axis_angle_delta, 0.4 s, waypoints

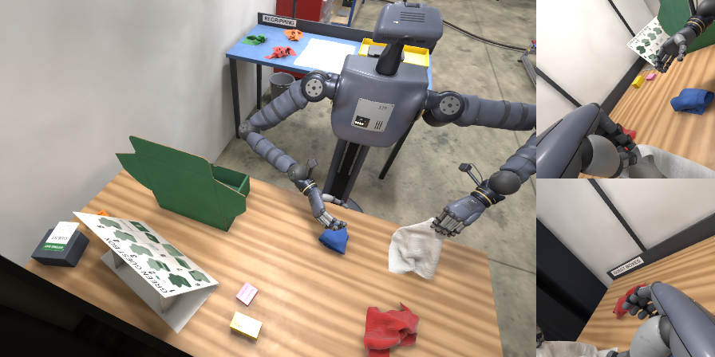R 449 -16 190, 1 97 -23, 100 -1 0, 60, tips 15 9 124, 21 85 125, 4 84 125, -12 85 122, -27 86 109. L 416 273 218, 22 -23 -95, -66 68 -32, 0, tips 14 -36 125, 21 -50 126, 2 -50 127, -13 -47 122, -28 -49 109. Base. Camera 1003 -134 962, -62 -18 -76, -30 95 2

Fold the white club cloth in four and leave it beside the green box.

right position: 0.2 0.1 0.2; rotation: 1.00 0.00 -0.10 3.3; gripper: 6.0; thumb: 0.0 0.0 0.0; index: 0.0 0.0 0.0; middle: 0.0 0.0 0.0; ring: 0.0 0.0 0.0; little: 0.0 0.0 0.0
left position: 2.2 -0.4 5.0; rotation: -0.71 -0.70 0.00 6.0; thumb: 0.6 -4.2 -2.2; index: -0.2 2.2 -1.1; middle: 0.3 1.3 -0.7; little: 0.0 0.0 0.0
base: 0.0 0.0 0.0
